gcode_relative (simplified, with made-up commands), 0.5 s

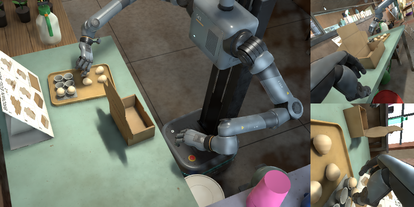R 650 -306 884, 68 9 -73, 1 99 12, 29, tips 17 15 124, 26 77 125, 6 44 75, -13 40 66. L 408 315 891, 6 -38 -92, -62 71 -33, 31, tips 17 -23 124, 26 -71 125, 6 -70 124, -15 -71 121. Base. Camera 962 914 2080, -35 -54 -76, -87 49 4

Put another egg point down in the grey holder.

T1 G91 G1 X-102.1 Y-29.4 Z-17.9 A0.0 B1.7 C4.1 S28.6
T2 G91 G1 X0.0 Y0.0 Z0.0 A0.0 B0.0 C0.0 S30.8
